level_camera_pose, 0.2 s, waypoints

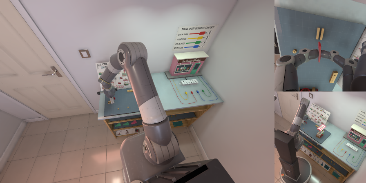R -237 803 549, -1 100 9, -26 -9 96, 1, tips 0 -15 158, 30 117 164, 0 10 160, -30 113 166. Base. Head -21 52. Camera 881, 0 78 62, 100 0 0
R441701387499600509474491596001t500500500i500500500m500500500r500500500 B500500500 E500500

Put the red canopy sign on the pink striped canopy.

R452694389500600505458495591000t500502499i500498502m500497498r500498502
